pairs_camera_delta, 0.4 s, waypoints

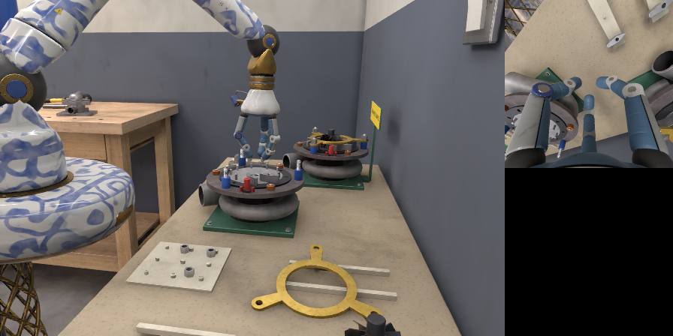R 15 -38 923, -4 97 25, 97 -2 23, 27, tips 0 -21 147, 19 11 147, -18 11 147. Base. Camera 317, 1 -96 -28

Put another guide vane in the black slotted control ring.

position x=-7 y=+23 z=+88 rotation rx=+1.3 ry=+19.5 rz=+3.7 grip=-1 thumb thumb_x=+0 thumb_y=+0 thumb_z=+0 index index_x=+0 index_y=+0 index_z=+0 middle middle_x=+0 middle_y=+0 middle_z=+0 | base forward=+0 left=+0 turn_left=+0.0
